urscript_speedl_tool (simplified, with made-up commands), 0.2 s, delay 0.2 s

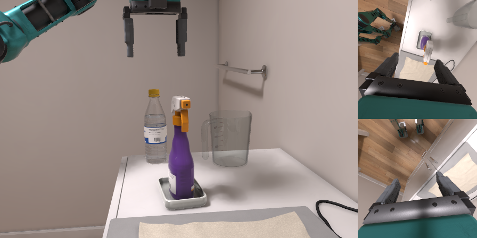R -279 29 284, 0 100 0, 64 0 77, 94. L -46 -4 661, 0 100 0, 97 0 22, 94. Camera 318, 0 20 98, 100 2 0

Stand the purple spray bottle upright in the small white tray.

halt
